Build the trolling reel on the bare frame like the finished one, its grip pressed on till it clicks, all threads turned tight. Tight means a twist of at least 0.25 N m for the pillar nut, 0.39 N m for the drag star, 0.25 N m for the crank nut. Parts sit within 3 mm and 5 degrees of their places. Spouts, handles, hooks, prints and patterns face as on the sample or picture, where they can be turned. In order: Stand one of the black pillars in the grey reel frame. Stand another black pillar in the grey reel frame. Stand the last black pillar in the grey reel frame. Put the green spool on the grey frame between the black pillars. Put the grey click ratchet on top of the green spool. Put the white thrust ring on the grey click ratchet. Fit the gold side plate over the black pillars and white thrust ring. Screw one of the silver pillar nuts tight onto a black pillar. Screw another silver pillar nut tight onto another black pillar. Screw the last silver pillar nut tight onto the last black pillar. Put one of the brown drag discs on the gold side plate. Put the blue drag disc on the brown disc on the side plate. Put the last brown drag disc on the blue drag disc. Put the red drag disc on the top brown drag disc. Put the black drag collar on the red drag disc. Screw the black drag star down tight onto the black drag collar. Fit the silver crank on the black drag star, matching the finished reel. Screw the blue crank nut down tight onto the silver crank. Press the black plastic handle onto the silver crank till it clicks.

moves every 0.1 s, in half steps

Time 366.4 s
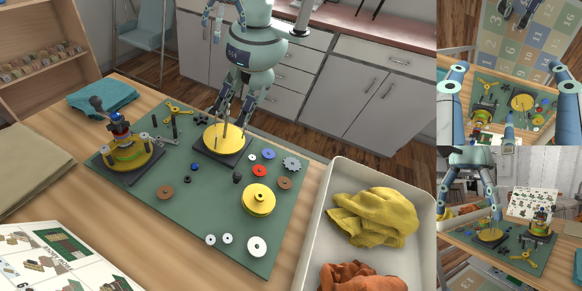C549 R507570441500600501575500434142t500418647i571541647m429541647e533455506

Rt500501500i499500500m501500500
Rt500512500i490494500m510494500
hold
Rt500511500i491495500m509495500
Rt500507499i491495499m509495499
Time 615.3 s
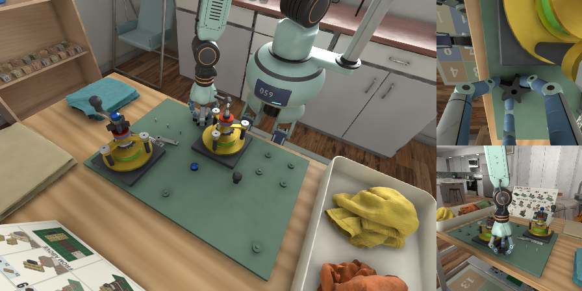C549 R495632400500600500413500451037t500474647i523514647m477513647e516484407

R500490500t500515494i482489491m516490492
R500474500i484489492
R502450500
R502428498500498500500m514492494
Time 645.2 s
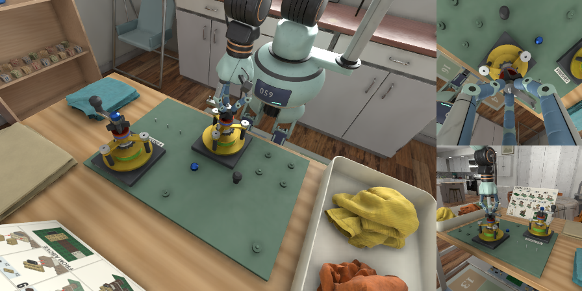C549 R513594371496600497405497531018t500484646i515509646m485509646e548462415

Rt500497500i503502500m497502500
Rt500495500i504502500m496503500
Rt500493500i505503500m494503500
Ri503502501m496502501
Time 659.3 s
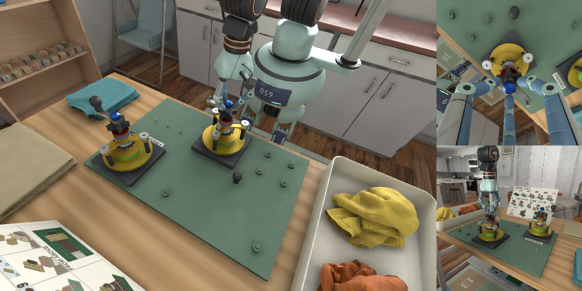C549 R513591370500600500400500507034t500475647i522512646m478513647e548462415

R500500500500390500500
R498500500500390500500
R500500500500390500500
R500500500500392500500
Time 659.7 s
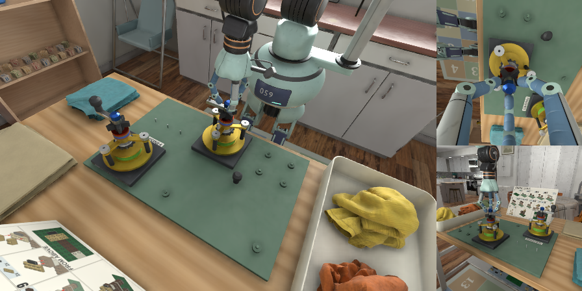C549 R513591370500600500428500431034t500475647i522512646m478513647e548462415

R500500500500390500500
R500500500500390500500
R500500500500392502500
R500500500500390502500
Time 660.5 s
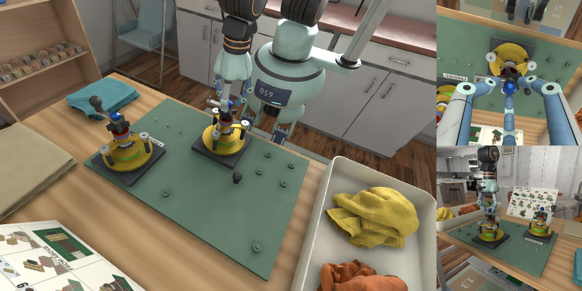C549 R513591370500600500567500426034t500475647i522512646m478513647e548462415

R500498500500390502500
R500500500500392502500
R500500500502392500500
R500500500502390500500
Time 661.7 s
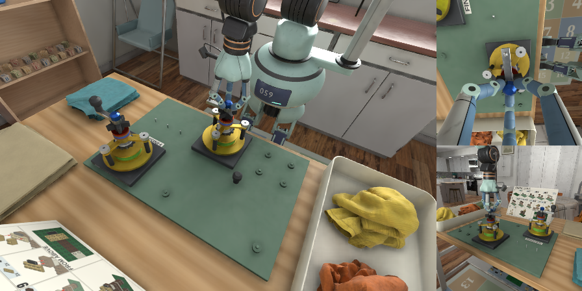C549 R513591370500600500594500535019t500484646i516508645m485510645e548462415

R500500500500604500500t500512494i485492492m515490491
R500500500500608500500t500515492i481491489m518487488
R500500500498608500500t500518491i478489487m521486486
R500500500498608500500t500519490i477488485m523485485
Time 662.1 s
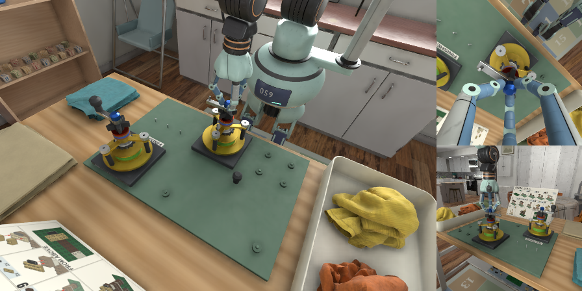C549 R513591370500600500590500456018t500484646i516508645m485510645e548462415

R500500500500608500500i476488485
R500500500500608498500m522484485
R500500500500608498500t500518490i477489485
R500500500500610500500i477489486m521485486
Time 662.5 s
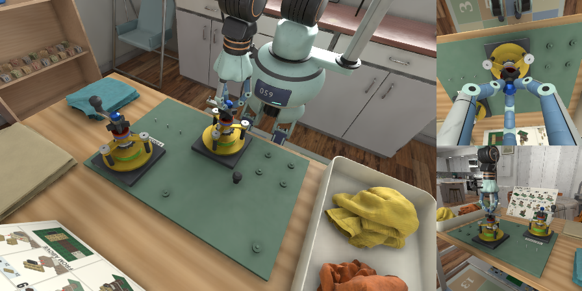C549 R513591370500600500529500404018t500484646i516508645m486509645e548462415

R500500500500608500500
R500500500498610500500
R500500500498608500500
R498500500500608500500
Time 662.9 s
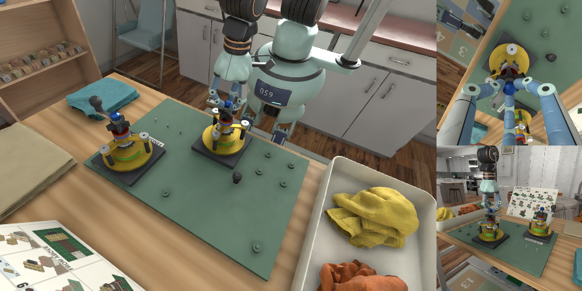C549 R513591370500600500449500414018t500484646i516508645m486509645e548462415

R498500500500610500500
R498500500500610500500
R498500500498610500500
R498500500498608500500i477490486m520484486
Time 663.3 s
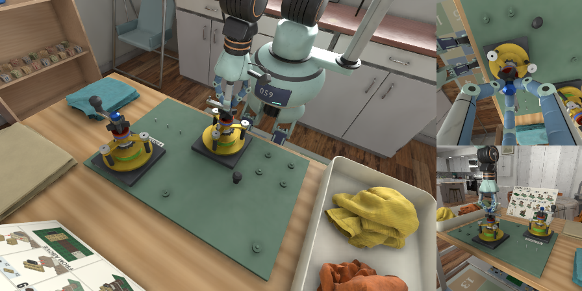C549 R513591370500600500402500479018t500484646i515508645m485509645e548462415

R498500500500608500500
R498500500500608500500
R498500500500610500500
R498500502498610500500
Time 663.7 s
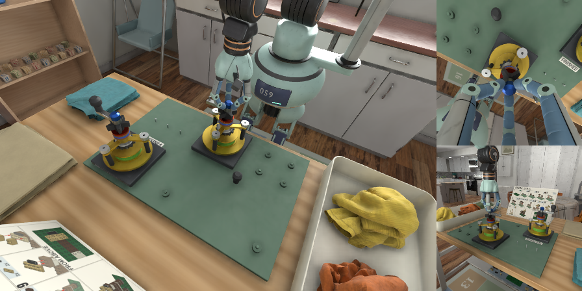C549 R513592370500600500419500558018t500483646i515509645m485508645e548462415

R500500502498608500500
R500500502500608500500
R500500502500610500500
R500500500500608500500
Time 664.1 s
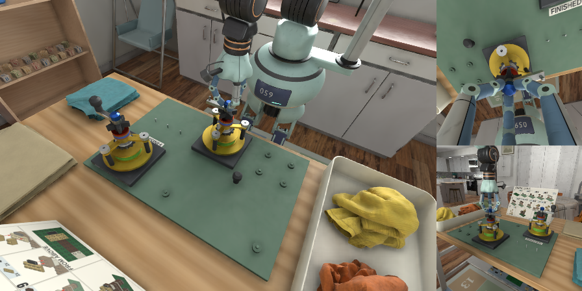C549 R513592370500600500488500599018t500483646i514509645m484508645e548462415

R500500502500602500500t500519490i478489486m522486485
R500500502500586500500
R500498500500564500500t500513494i485492492m515490491
R500498500500534500500t500503499i496498499m504497499
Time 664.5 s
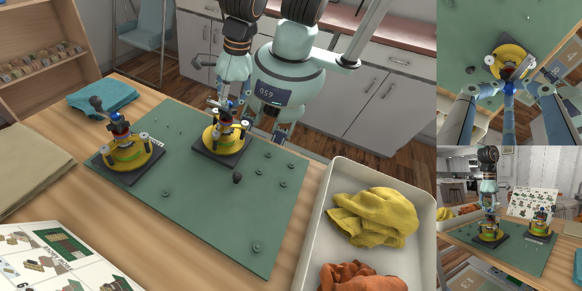C549 R513591370500600500541500591018t500483646i515509645m484508646e548462415

R500496500t500498500i501501500m499500500
Rt500496500i503502500m497501500
Rt500496499i504503499m496502499
hold
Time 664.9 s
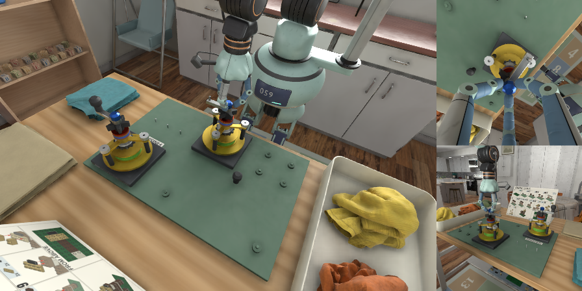C549 R513591370500600500545500589026t500479646i518511645m481510646e548462415

Rt500497500i502501500
R500500500500492500500i502501501m498502501
R500500500500466500500t500498501i502501501
R500500500500440500500t500498501
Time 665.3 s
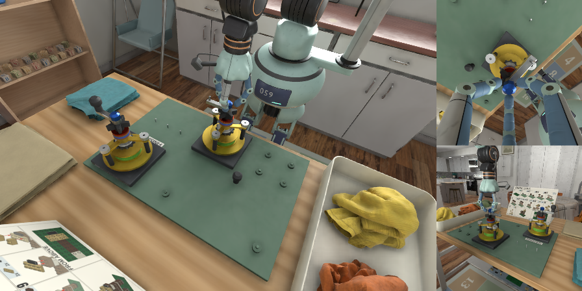C549 R513591370500600500529500596032t500476646i520512646m479512646e548462415

R500500500500414500500
R500500500500398500500
R500500500500392500500i501500501
R500500500500392500500
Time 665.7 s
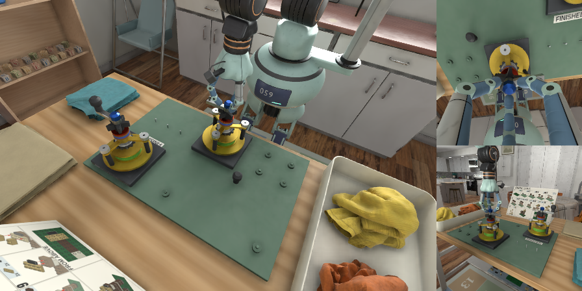C549 R513591370500600500455500589033t500475647i521512646m479512646e548462415

R500500500500390500500
R500502500500390500500
R500502500500390502500
R500500500500388502500
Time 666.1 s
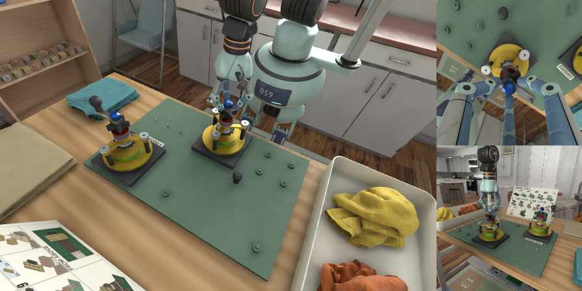C549 R513591370500600500404500526034t500475647i522512647m479512646e548462415

R500498500502390500500
R500500502502394500500
R500500500500392500500
R500500500500390500500
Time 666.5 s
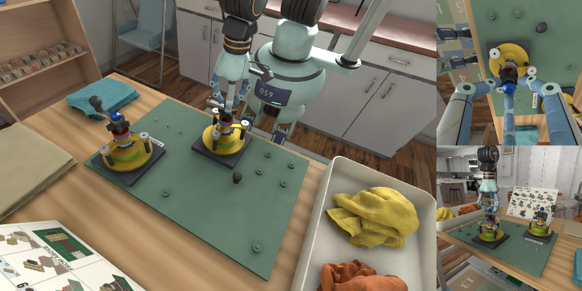C549 R513591370500600500410500457034t500475647i522512647m479512646e548462415

R500500500500390500500
R500500500500390500500
R500500500502390500500
R500500500502392500500
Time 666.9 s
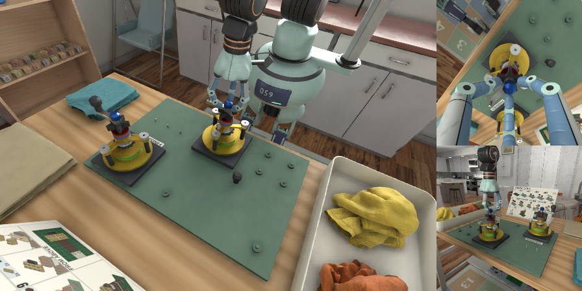C549 R513591370500600500481500402034t500475647i522512647m479512646e548462415

R500500500500392500500
R500500500500390500500
R500500500500390502500
R500500500500390502500
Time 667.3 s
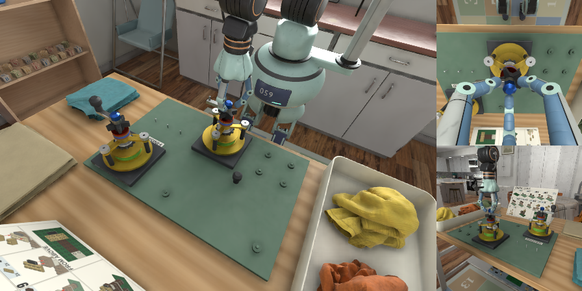C549 R513591370500600500551500414034t500475647i522512647m479512646e548462415

R500500500500390500500
R500500500502392500500
R500500500500392500500
R500500500500392500500
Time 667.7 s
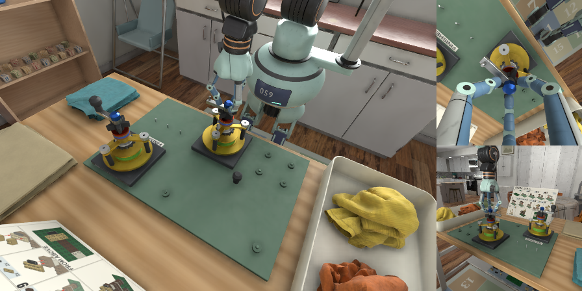C549 R513591370500600500599500489034t500475647i522512647m479512646e548462415

R500500500500392500500
R500500500500396500500t500505500i495497500m504498500
R500500500500414502500
R500500500500438502500t500505500i495497500m504498500
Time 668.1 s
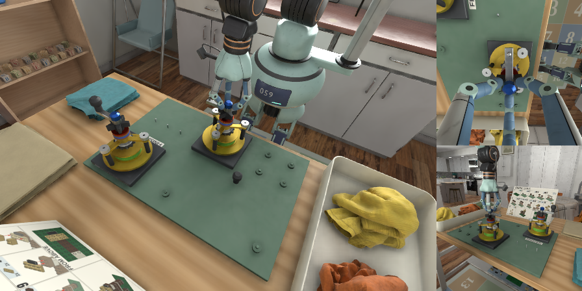C549 R513591370500600500582500557026t500479647i518510647m482510646e548462415

R500502500500468500500t500504500i496498500m504498500
R500502500500498500500t500506498i493496497m507496498
R500502500500532500500t500514494i483490490m517491491
R500502500500562500500t500519489i476486483m524486484
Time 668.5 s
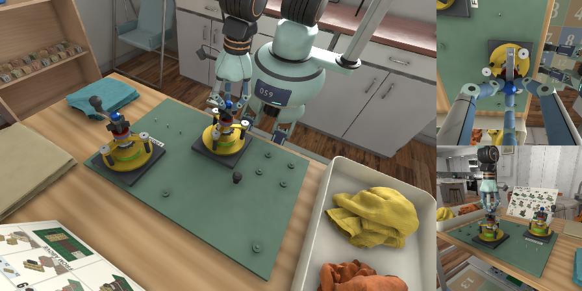C549 R513591370500600500587500550019t500483646i515508646m485510646e548462415

R500502500500586500500t500516491i478488486m520487486
R500500500500602500500t500515492i480490488m518488488
R500500500500610500500t500515492i478489487m519487488
R500500500500610500500t500518491i476488485m521485486
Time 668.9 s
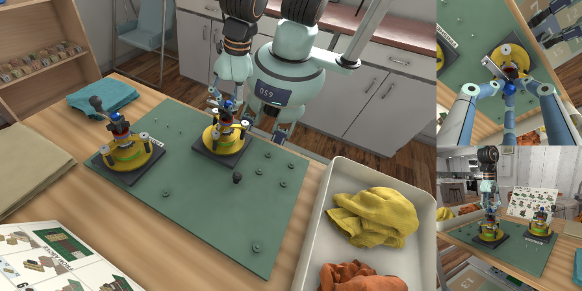C549 R513592370500600500597500475018t500483646i515508646m485510645e548462415

R500500500498610498500i475488484m522485485
R500500500498608498500
R500500500500610500500i476488485m521486486
R500500500500608500500t500517491i476489485
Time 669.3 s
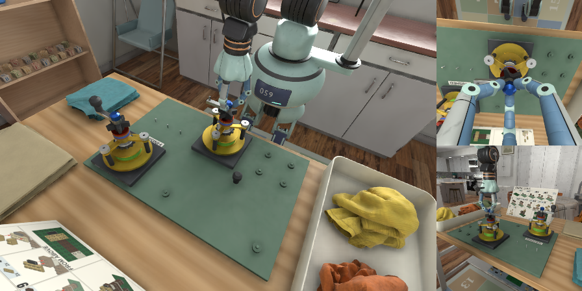C549 R513592370500600500557500418018t500483646i515508646m485509645e548462415

R500500500500608500500
R498500500500608500500
R498500500500608500500
R500500500498610500500
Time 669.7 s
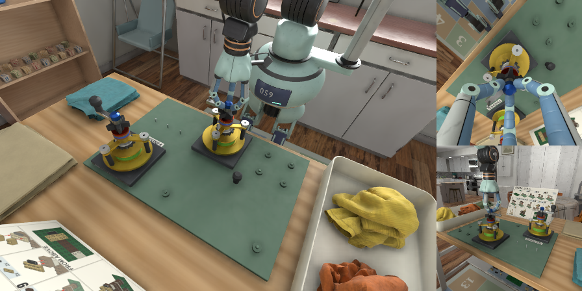C549 R513592370500600501468500405018t500483646i515508646m485509645e548462415

R498500500498610500500
R498500500498610500500
R498500500500610500500
R498500500500610500500m520485486
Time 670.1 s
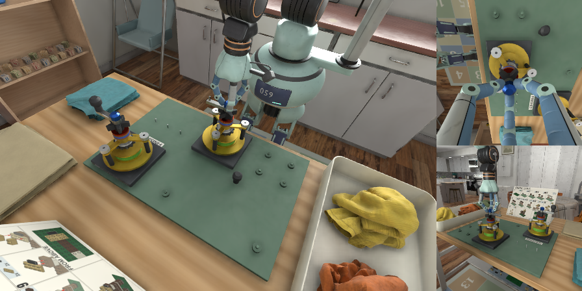C549 R513592370500600500409500460018t500483646i515508646m485509645e548462415

R498500500498610500500
R500500500498608500500
R500500502500608500500
R500500502500610498500
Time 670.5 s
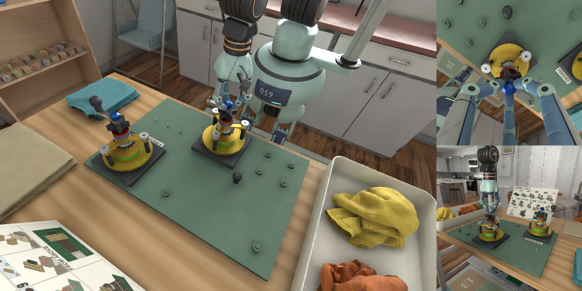C549 R513592370500600500408500540018t500483646i515508646m485508645e548462415

R500500500500610500500
R500500500500606500500
R500500500500610500500
R500500502500610500500
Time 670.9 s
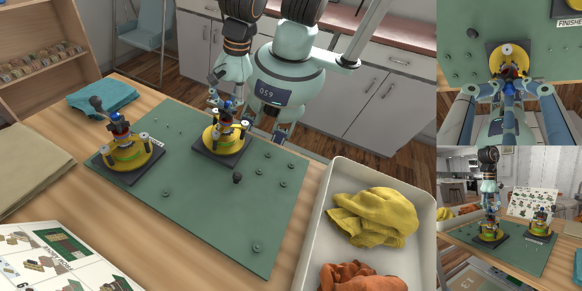C549 R513592370500600500467500594018t500483646i515508646m485508645e548462414

R500500500500610500500
R500500500500602500500
R500500500500586500500
R500498500500564500500t500512495i484493492m514490492
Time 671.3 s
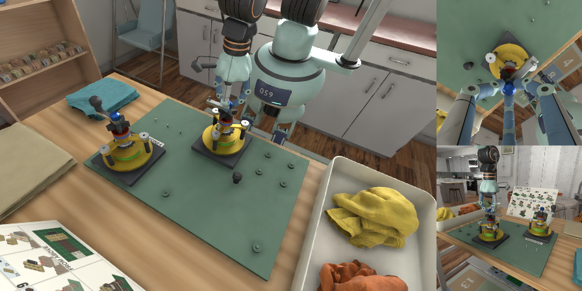C549 R513592370500600500536500593018t500483646i515508646m485508645e548462414

R500498500500534500500t500503499i496498499m504498499
R500498500t500498500i501501500m499501500
R500498500t500497500i503502500m497502500
Rt500496499i504502499m496502499
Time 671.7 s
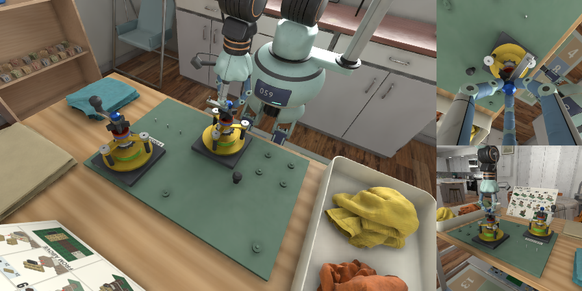C549 R513591370500600500545500590024t500480646i517509646m483510646e548462415

hold
Rt500497500i503502500m498501500
Rt500495501i504503501m496502501
Ri504503501
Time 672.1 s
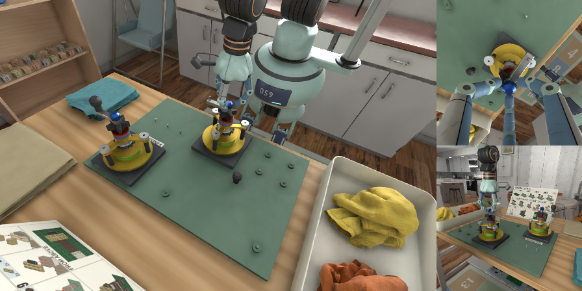C549 R513591370500600500544500590031t500477646i520511646m480512646e548462415

Rm497502501
Rt500498500
Rm499501500
hold
R500500500500492500500
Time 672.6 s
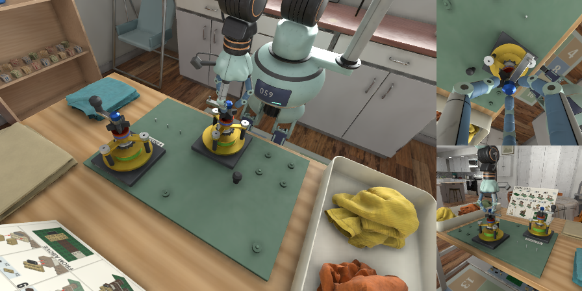C549 R513591370500600500544500590038t500473646i523513647m477513646e548462415

R500500500500466500500
R500500500500436500500
R500500500500410500500
R500500500500392500500
